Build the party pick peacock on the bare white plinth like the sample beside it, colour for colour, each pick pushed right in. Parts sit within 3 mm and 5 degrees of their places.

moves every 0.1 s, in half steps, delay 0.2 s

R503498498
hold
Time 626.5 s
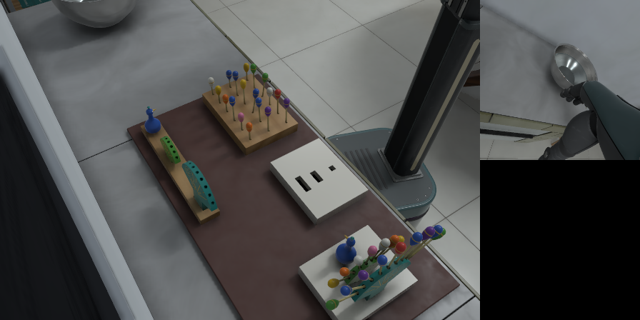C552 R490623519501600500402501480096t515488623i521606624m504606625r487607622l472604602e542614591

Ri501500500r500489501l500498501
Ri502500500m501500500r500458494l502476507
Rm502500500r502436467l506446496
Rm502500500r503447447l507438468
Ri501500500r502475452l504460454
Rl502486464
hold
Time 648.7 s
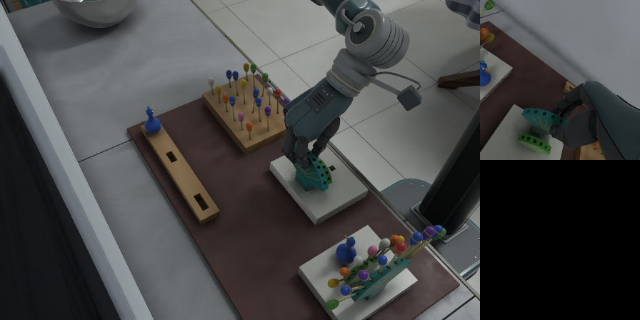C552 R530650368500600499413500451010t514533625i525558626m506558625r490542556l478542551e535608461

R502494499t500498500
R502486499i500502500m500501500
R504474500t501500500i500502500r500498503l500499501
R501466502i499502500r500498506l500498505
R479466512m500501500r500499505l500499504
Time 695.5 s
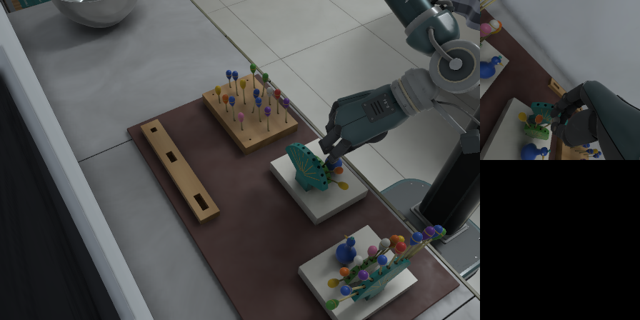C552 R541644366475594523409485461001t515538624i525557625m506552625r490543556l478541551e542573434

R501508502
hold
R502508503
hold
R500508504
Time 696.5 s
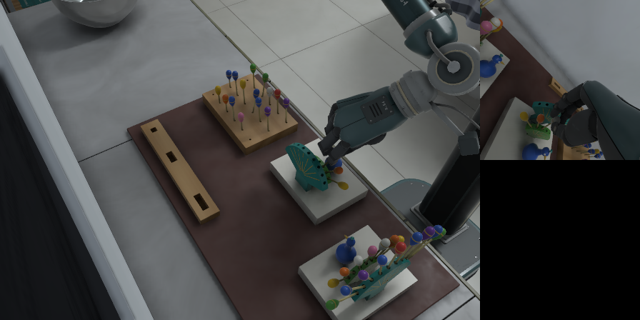C552 R541646366475594523409485461001t515538624i525557625m505552625r490543556l478541551e541574434

R503504505497500499500
R502506503
hold
R499506503
hold
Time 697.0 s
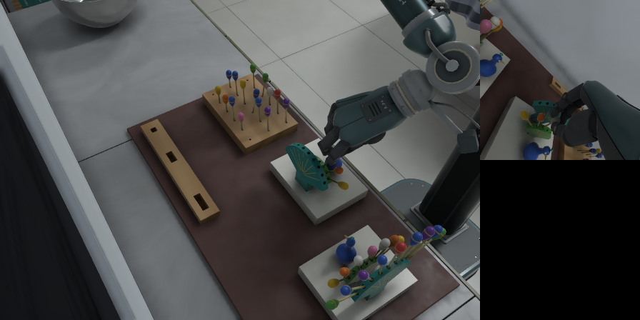C552 R541646367476595521409485461001t515538624i524557625m505552625r490543556l478541551e541574435

R501506502
hold
R501506502
hold
R502506503
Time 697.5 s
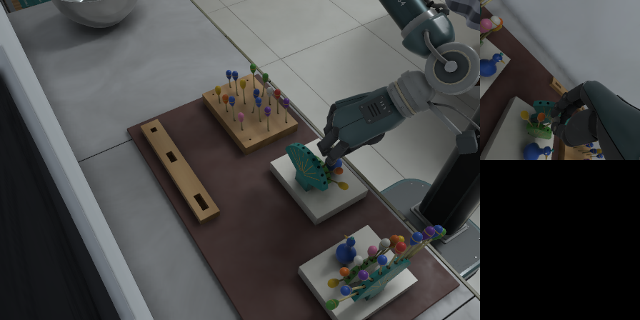C552 R541647367476595521409485461001t515538624i524557625m505552625r490543556l478541551e541575435

R502506503i497488495m500497498
R501506502
hold
R501504502
R501504502
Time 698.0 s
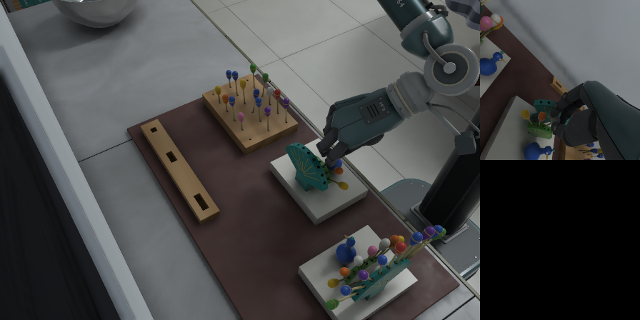C552 R541647367476595521409485461001t515538624i524557625m505552624r490543556l478541551e541575435

R501504502
R501504502
R501504502
R501506502
hold
Rt503514495i497487495m500498499
R500508504
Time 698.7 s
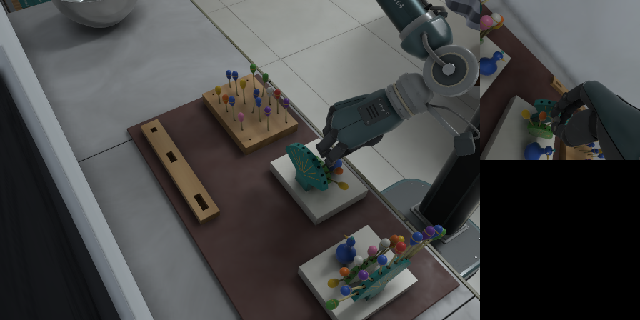C552 R541648367476595521409485461001t515538624i524557625m505552624r490543556l478541551e541575435

hold
hold
hold
R499510503
hold
hold
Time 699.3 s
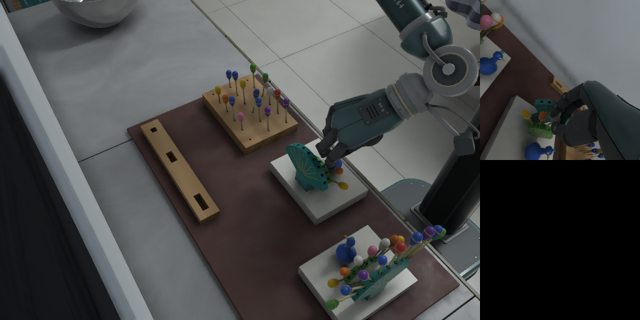C552 R541648367475595521409485461001t515539624i525556625m505552624r490543556l478541551e541575435

hold
R500508504
R501506506t502510497i497490496m500499500
R503504505t501503499i499497499
R502502503t500499500i500501500m500501500
Rt500499500i500501500
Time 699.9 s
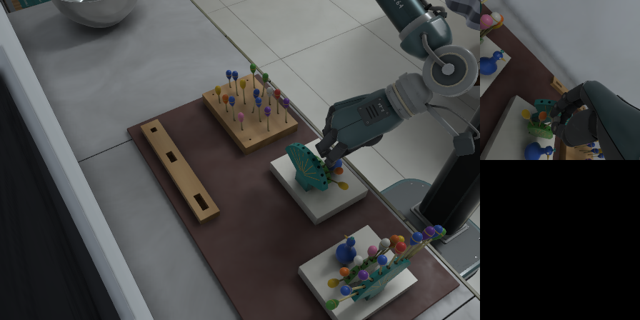C552 R541648367476595521409485461001t515539624i525557625m505552624r490543556l478541551e540576435

Rt500498500i500502500m500503500
Rt500498500i500502500m500503500
Rt500497500i500503500m500505500
R504496495
R505490493m500505501r500499502l500499502
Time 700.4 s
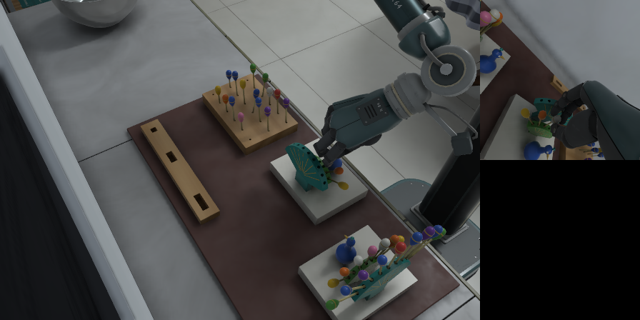C552 R541648368476595522409485462007t514536624i525560625m505555624r490543556l478541551e540576436

R507480492t501499500i499500500r500497503l500499504e505484497
R504470495t501498500m501503501r500498506l500499503
R487472517497502499500r500499504l501499505
R463480544496504498500i499500500r500500503l501499504
R444492564491510496500m500501500r500500502l501499504e484500585
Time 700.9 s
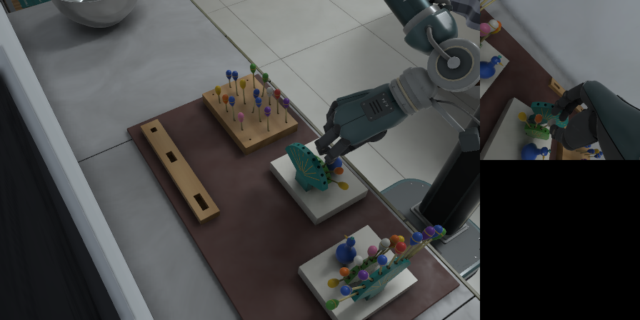C552 R541644367476595521409485462013t515533624i524561625m506561625r490540560l478540555e541573435

R436502573487516494500r500500502l500500502e486510596
R434506574487516494500t500500501r500500502l500500502e491514597
R434506574490514494500r500500502e497516596
R436504573491514496500r500500502e502518593
R436506573491514496500r500500502e507520593
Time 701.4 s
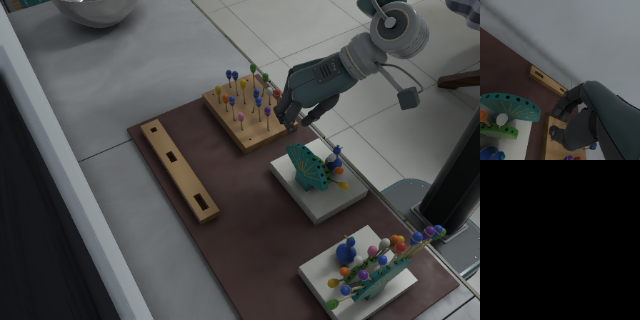C552 R525643384483597515404487474015t515532624i524562625m506562625r490540564l478539559e538574458

R436508573491512496500e512520590
R434508574491512496500e516520585
R434508574491514496500e519522577
R434508574491514496500e521522569
R437512575490514494500e522524563
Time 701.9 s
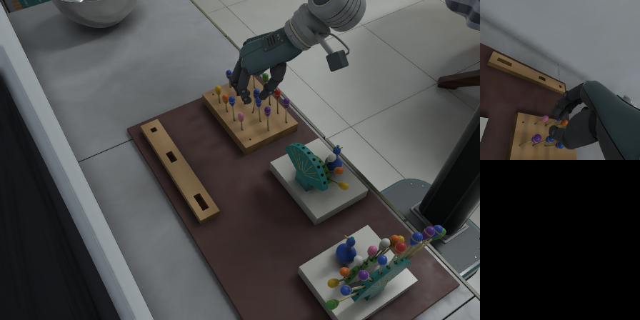C552 R506646404489599507401490487015t515532625i524562625m506562625r490540566l479539560e540578482

R439518571490514494500e522524559
R453526555494510497500e515522538
R470530533e507516521
R489520513
hold
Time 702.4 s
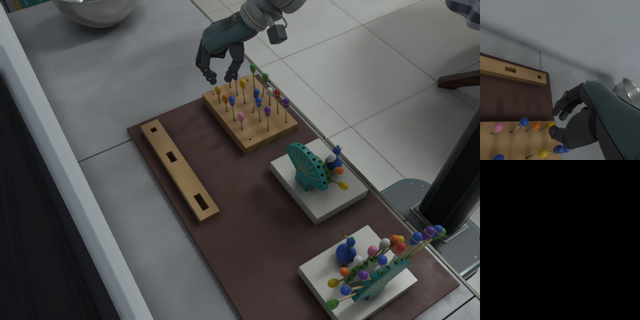C552 R491651421494600500400494498015t515532625i524562625m506562625r490540566l479539560e545584497

hold
R504498500498500501500
R503498501
hold
R502500499
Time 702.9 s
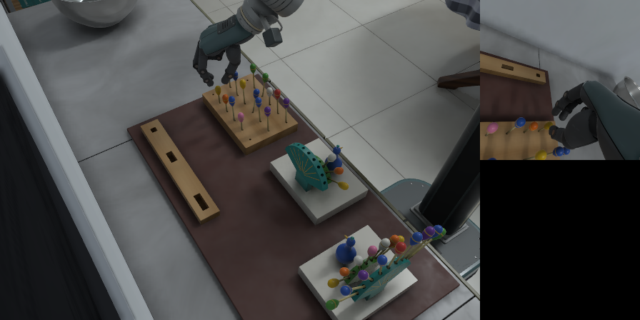C552 R490653422494600500400494498015t515532625i524562625m506562625r490540566l479539560e545585498

R504508500498500501500
R505516501
R505522501498500501500
R504522500t500504500i500497500m500498500
R503518498t500506500i500495500m500495500
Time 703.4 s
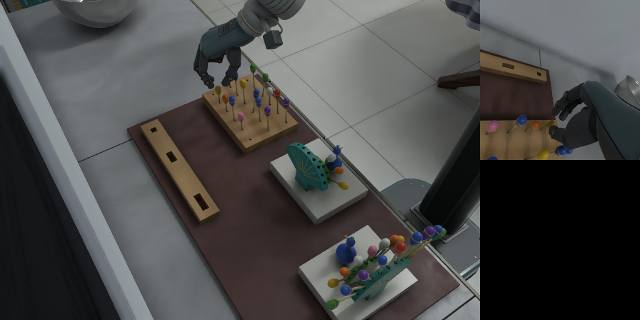C552 R490655422494600499400494498015t515532625i524562625m506562625r490540566l479539560e545586499

R503512498t500506500i500495500
Rt500506500i500495500m500495500
R504500500t500504498i500498499m500499499
Rt501510496i499496498m500496498r500500498l500500498
Rt501516493i498494497m500493496r500500497l501500497
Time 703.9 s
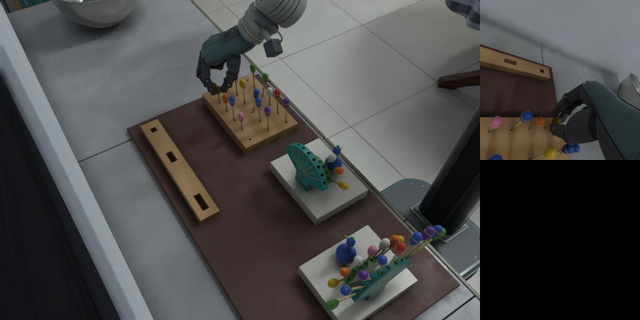C552 R490659422493600498400493498006t515537625i524557626m506558626r490540566l479539560e545588499

Rt501517494i498493498m499491496
R502496499r500500497l501501497
R502490499t501515495r500500497
R502482499i499493497l500500498
R500472500r500500497l500500498
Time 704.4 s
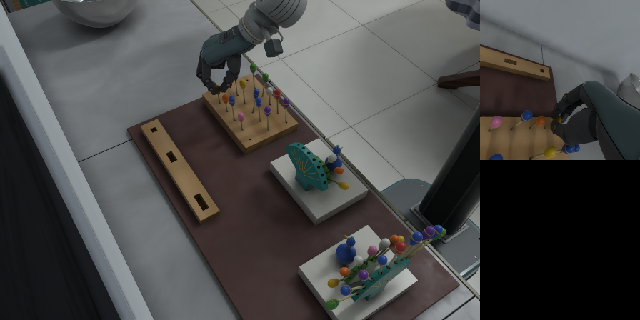C552 R490659422494600498400494498003t516540624i523556625m505558625r490540562l479540556e545588499

R500462500500502500500
R504442500497506495500t500513495r500501497l500501498e505476501
R508428498492512491500
R510440494490514487500m501490495r500501498l500501498
R512464493492514486500
